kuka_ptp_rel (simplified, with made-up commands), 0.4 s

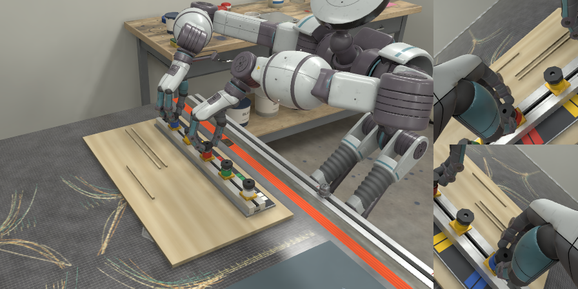R joints 135 65 -88 124 73 -67 44, 691 -206 96, 3 1 -100, 94 34 3, 23, tips 21 35 153, 34 79 155, 9 78 155. L joints 149 38 -103 122 67 -72 79, 691 13 95, 3 2 -100, -98 18 -3, 23, tips 23 -36 153, 34 -78 155, 8 -79 154. Torso joints 267. Base. Camera 1296 1041 806, -45 -73 -52, -85 52 1

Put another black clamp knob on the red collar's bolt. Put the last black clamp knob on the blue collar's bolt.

R: PTP_REL {A1 0.77, A2 -8.62, A3 -0.94, A4 1.81, A5 -9.64, A6 -25.97, A7 40.59}
R: GRIP(7.8)
L: PTP_REL {A1 -2.79, A2 5.27, A3 1.30, A4 -4.32, A5 15.72, A6 18.04, A7 -42.69}
L: GRIP(7.4)
SET_torso({t1 1.6})
